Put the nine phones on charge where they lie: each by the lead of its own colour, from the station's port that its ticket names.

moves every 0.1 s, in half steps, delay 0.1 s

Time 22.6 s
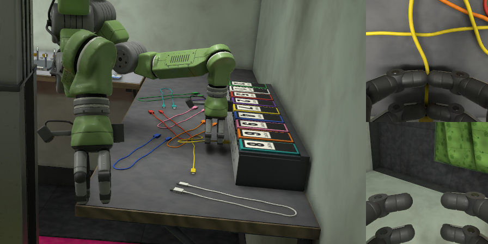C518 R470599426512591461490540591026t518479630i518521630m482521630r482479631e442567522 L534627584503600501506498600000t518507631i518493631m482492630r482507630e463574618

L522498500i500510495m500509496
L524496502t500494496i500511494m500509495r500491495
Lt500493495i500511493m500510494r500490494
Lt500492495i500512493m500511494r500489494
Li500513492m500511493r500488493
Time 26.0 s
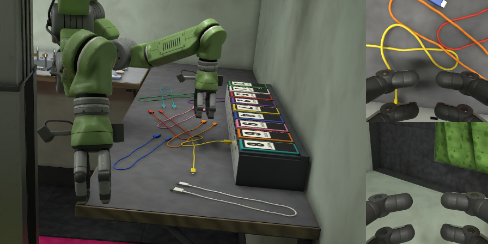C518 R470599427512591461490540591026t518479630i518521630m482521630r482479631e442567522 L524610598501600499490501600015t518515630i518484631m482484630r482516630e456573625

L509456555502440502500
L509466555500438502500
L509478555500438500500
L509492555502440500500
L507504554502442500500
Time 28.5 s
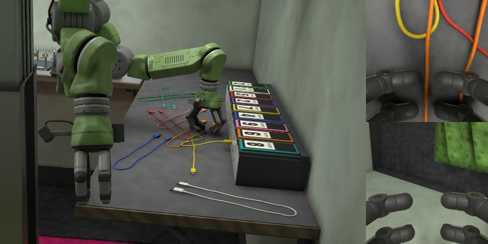C518 R470599426512591461490540591026t518479630i518521630m482521630r482479631e442567521 L529632622500600500413500549015t518515630i518484631m482484630r482516630e454581633

L498504502
hold
hold
Lt500495500i500505500m500505500r500495500
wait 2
Lt500497500i500505500m500505500r500495500
Li500505500m500505500r500496500
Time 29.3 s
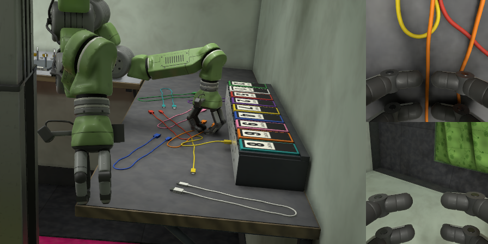C518 R470599426512591461490540591026t518479630i518521630m482521630r482479631e442567521 L529632622501600500413501549007t518511630i518489630m482489630r482512630e454581633

Lt500497500r500496500
Lt500497500i500505500m500505500r500496500
Lt500496500i500505500m500505500r500496500
Lt500496500i500505500r500495500
Lt500495500i500506500m500506500
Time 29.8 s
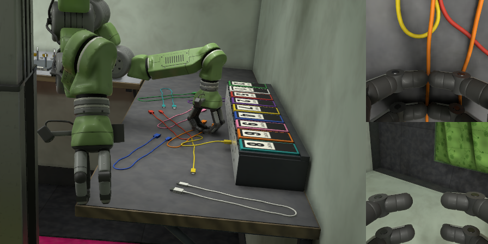C518 R470599426512591461490540591026t518479630i518521630m482521630r482479631e442567521 L529632622501600500413501549000t518508631i518493631m482493631r482508631e454581633

Lt500499499i500502499m500502499r500498499
Lt500496497i500507496m500507496r500493496
Lt500492494i500512492m500512492r500488492
Lt500490493i500515490m500515490r500485490
hold
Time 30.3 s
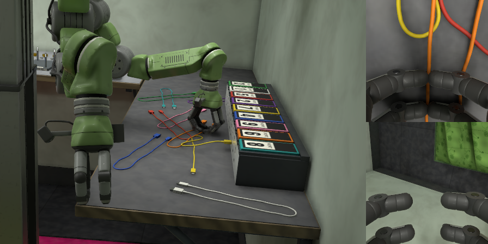C518 R470599426512591461490540591026t518479630i518521630m482521630r482479631e442567521 L530632622501600500413501549000t518508631i518494632m482494632r482507632e454581633

hold
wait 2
L496500502
L496494502
L498486502
L498482500
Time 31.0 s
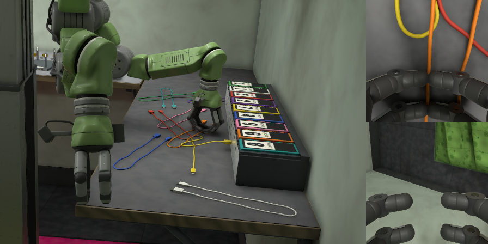C518 R470599426512591461490540591026t518479630i518521630m482521630r482479631e442567521 L529631622501600500413500549000t518508631i518494631m482494632r482507631e454581633

L498480500
L498478500
L498484502
L498494502
hold
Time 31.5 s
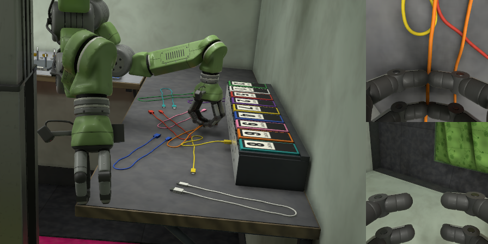C518 R470599426512591461490540591026t518479630i518521630m482521630r482479631e442567521 L529626622501600500413501549000t518508631i518494631m482494632r482507631e454580633

hold
L493496493
L482488484
L469484469
L457486454500502502500
